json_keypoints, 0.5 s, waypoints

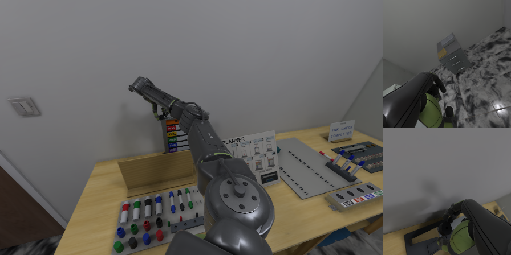R 498 -656 325, -1 -1 -100, -16 -99 2, 39, tips 15 20 124, 24 74 125, 6 74 125, -10 39 63, -22 39 57. L 521 566 351, -2 -3 -100, -66 -75 4, 19, tips 17 -23 106, 17 -71 108, 6 -44 74, -10 -40 66, -21 -39 60. Base. Head -66 31. Camera 60 -82 677, 34 -78 -52, -92 -40 0
{"right": {"points": [499.6, -653.9, 444.7, 502.4, -626.5, 324.2, 493.2, -684.7, 325.2], "thumb": [14.7, 19.7, 123.9], "index": [24.1, 73.6, 125.5], "middle": [5.7, 73.8, 125.0], "ring": [-10.1, 39.2, 63.5], "little": [-21.5, 38.9, 57.4]}, "left": {"points": [524.2, 569.7, 470.5, 508.3, 551.5, 351.3, 534.2, 581.3, 349.8], "thumb": [16.8, -23.0, 106.2], "index": [16.9, -71.1, 107.6], "middle": [6.4, -43.7, 73.9], "ring": [-9.8, -40.1, 65.7], "little": [-21.4, -38.6, 59.7]}, "base": [0.0, 0.0, 0.000], "head": [-1.158, 0.547]}

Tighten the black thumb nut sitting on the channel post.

{"right": {"points": [497.5, -655.5, 446.0, 476.9, -634.2, 326.0, 515.7, -678.3, 325.9], "thumb": [14.6, 19.2, 123.9], "index": [24.1, 74.0, 125.1], "middle": [5.7, 74.2, 125.0], "ring": [-10.1, 40.2, 65.6], "little": [-21.1, 38.9, 59.4]}, "left": {"points": [523.2, 568.9, 471.2, 507.3, 550.8, 352.0, 533.2, 580.6, 350.6], "thumb": [16.8, -23.1, 106.1], "middle": [6.5, -43.7, 73.2], "ring": [-9.9, -40.6, 65.1], "little": [-21.2, -38.6, 59.8]}, "base": [0.0, 0.1, 0.000], "head": [-1.155, 0.547]}
